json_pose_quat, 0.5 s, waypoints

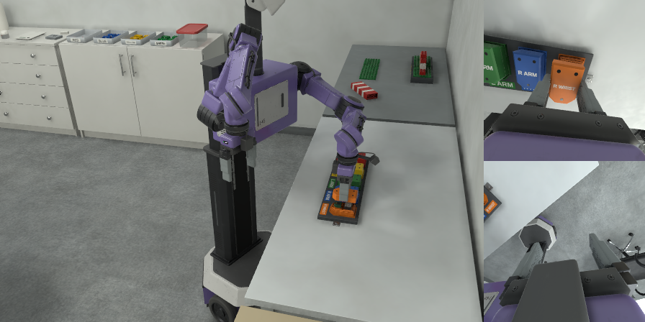R 372 -446 1068, 0 0 -100, 0 -100 0, 94. L 518 -90 864, -1 1 -100, 40 -92 -1, 51. Base. Camera 1239 -1333 1778, -61 63 -48, 74 67 -5
{"right": {"position": [0.372, -0.446, 1.068], "rotation": [0.000, 1.000, 0.000, 0.000], "gripper": 0.094}, "left": {"position": [0.518, -0.090, 0.864], "rotation": [0.004, -0.979, -0.204, 0.004], "gripper": 0.051}, "base": [0.000, 0.000, 0.000]}

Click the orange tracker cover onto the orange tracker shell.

{"right": {"position": [0.372, -0.445, 1.069], "rotation": [0.000, 1.000, 0.001, -0.001]}, "left": {"position": [0.519, -0.101, 0.851], "rotation": [0.000, -0.978, -0.209, 0.002], "gripper": 0.041}}
